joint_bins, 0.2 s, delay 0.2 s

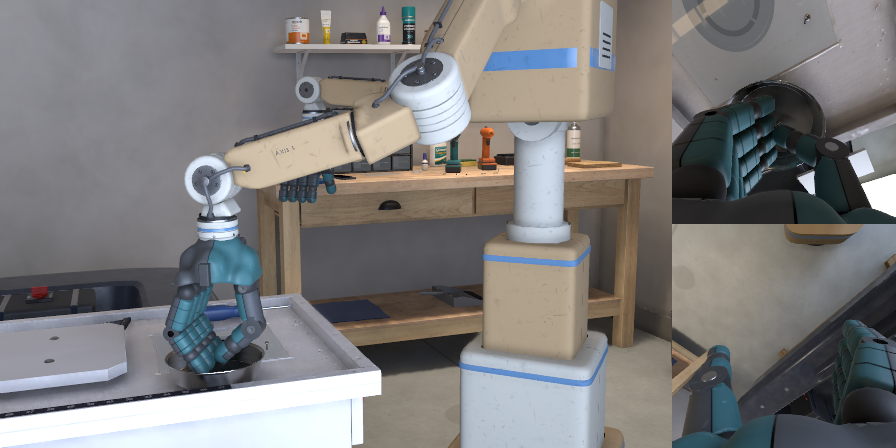R joints 50 12 46 14 -95 -84, 661 -241 188, 0 0 -100, 0 100 0, 156, tips 0 -96 181, 43 93 184, 14 93 184, -14 93 184, -43 93 184. L joints -2 50 69 53 -74 1, 329 632 47, -1 -1 -100, -95 -32 1, 0, tips 0 -2 171, 43 -23 183, 14 -23 183, -14 -23 183, -43 -23 183. Torso joints 686. Camera -326 1503 415, 46 -87 -16, -88 -47 -2

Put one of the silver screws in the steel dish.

128 128 128 128 128 128 255 128 128 128 128 128 128 128 128 128 128 128 128 128 128 128 128 128 128 128 128 128 9 128 127 128 128 127 128 128 127 128 128 127 128 128 127 128 128
